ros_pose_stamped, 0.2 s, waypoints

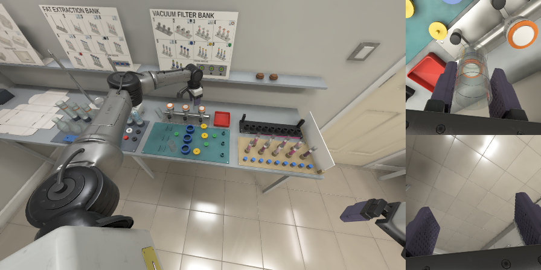R 464 -138 1199, 0 0 -100, 0 -100 0, 94. L 528 617 970, 0 0 -100, 4 100 0, 40. Head 55 54. Camera 201 60 1513, 33 48 -81, 82 -57 0
right_pose: {position: {x: 0.4638, y: -0.1375, z: 1.1988}, orientation: {x: -1.000, y: 0.000, z: 0.000, w: 0.000}}
right_gripper: {position: 0.0940}
left_pose: {position: {x: 0.5279, y: 0.6167, z: 0.9702}, orientation: {x: -0.021, y: -1.000, z: -0.001, w: 0.001}}
left_gripper: {position: 0.0398}
head: {pan: 0.966, tilt: 0.949}

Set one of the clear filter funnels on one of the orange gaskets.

right_pose: {position: {x: 0.4642, y: -0.1376, z: 1.1994}, orientation: {x: -1.000, y: 0.000, z: 0.000, w: 0.000}}
left_pose: {position: {x: 0.5628, y: 0.6190, z: 0.9776}, orientation: {x: -0.026, y: -1.000, z: 0.004, w: -0.002}}
left_gripper: {position: 0.0369}
